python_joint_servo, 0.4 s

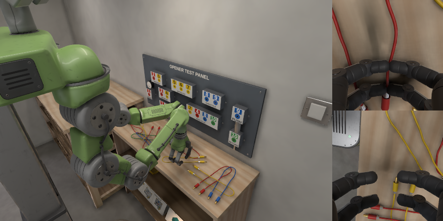R joints -9 -11 39 83 123 143 122, 454 -137 81, -1 0 -100, 98 19 -1, 25, tips 18 -20 130, 18 20 131, -18 20 131, -18 -20 131. L joints -19 43 -13 56 148 104 148, 584 23 -2, 0 -1 -100, -95 31 0, 0, tips 19 8 131, 18 -5 131, -18 -8 131, -18 6 131. Torso joints 752. Base. Camera -50 -664 805, 54 67 -51, 75 -66 -6
right.servo_j([-0.164, -0.189, 0.676, 1.441, 2.152, 2.503, 2.127])
right.gripper.move(0.025)
right.move_thumb(0.018, -0.020, 0.130)
right.move_index(0.018, 0.020, 0.131)
right.move_middle(-0.018, 0.020, 0.131)
right.move_ring(-0.018, -0.020, 0.131)
left.servo_j([-0.331, 0.744, -0.219, 0.981, 2.576, 1.818, 2.589])
left.gripper.move(0.000)
left.move_thumb(0.019, 0.008, 0.131)
left.move_index(0.018, -0.005, 0.131)
left.move_middle(-0.018, -0.008, 0.131)
left.move_ring(-0.018, 0.006, 0.131)
torso.move(0.752)
base.move(0.000, 0.000, 0.000)

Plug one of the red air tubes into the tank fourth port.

right.servo_j([-0.164, -0.190, 0.676, 1.442, 2.152, 2.503, 2.127])
right.move_index(0.018, 0.021, 0.130)
right.move_middle(-0.018, 0.021, 0.130)
right.move_ring(-0.018, -0.021, 0.130)
left.servo_j([-0.345, 0.666, -0.190, 1.108, 2.524, 1.928, 2.551])
left.move_thumb(0.019, 0.004, 0.127)
left.move_index(0.018, 0.003, 0.126)
left.move_middle(-0.018, -0.001, 0.127)
left.move_ring(-0.018, -0.001, 0.127)
